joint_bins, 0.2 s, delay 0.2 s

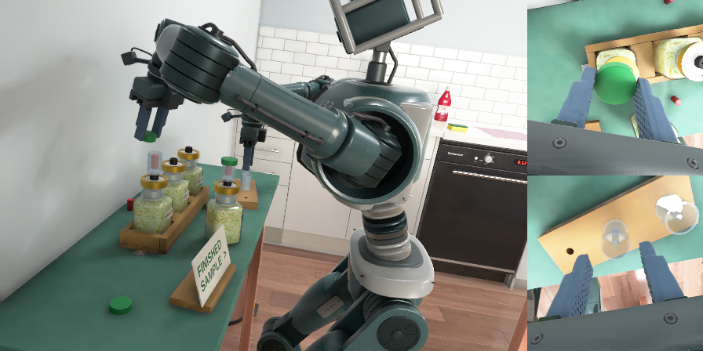R joints 104 81 -105 133 -89 87 -128, 318 -309 107, 0 0 -100, 0 -100 0, 46. L joints 116 30 -97 99 -79 81 -135, 485 73 259, 26 -11 -96, -39 -92 0, 37. Torso joints 363. Base. Camera 145 936 485, 9 -95 -31, -98 -13 11

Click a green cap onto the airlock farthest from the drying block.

128 128 128 128 128 128 128 107 128 128 127 131 126 127 131 62 128 128 128 128
